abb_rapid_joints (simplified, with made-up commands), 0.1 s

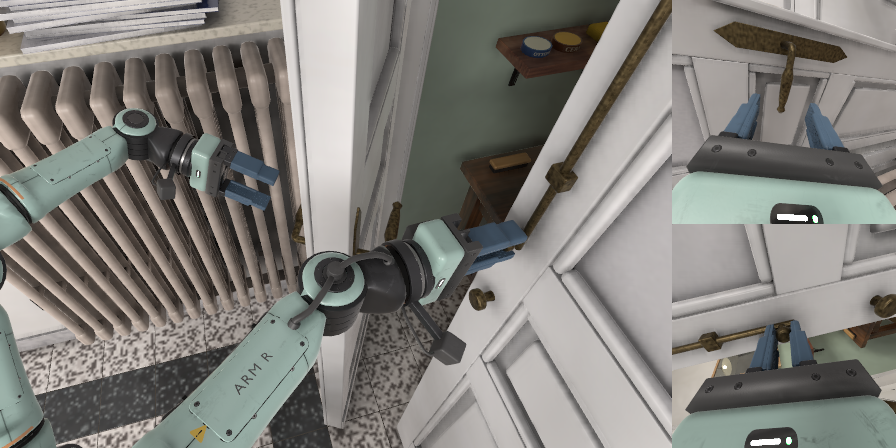R joints -109 38 -111 100 -68 32 -1, 424 -238 1239, 78 -61 -15, -12 9 -99, 21. L joints 40 18 45 76 39 70 -1, 437 134 1116, 25 -91 -34, -8 33 -94, 64. Torso joints 244. Camera 86 -203 1633, 53 30 -79, 49 -87 0
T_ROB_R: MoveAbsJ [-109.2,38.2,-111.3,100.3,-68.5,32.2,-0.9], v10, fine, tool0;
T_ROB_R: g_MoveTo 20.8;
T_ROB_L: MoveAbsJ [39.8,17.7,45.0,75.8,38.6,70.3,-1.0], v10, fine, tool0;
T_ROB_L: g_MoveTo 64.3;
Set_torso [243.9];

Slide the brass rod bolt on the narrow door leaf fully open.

T_ROB_R: MoveAbsJ [-109.1,37.9,-111.1,100.1,-68.3,32.4,-1.4], v20, fine, tool0;
T_ROB_R: g_MoveTo 0.0;
T_ROB_L: MoveAbsJ [39.7,17.8,45.0,75.7,38.5,70.3,-1.0], v10, fine, tool0;
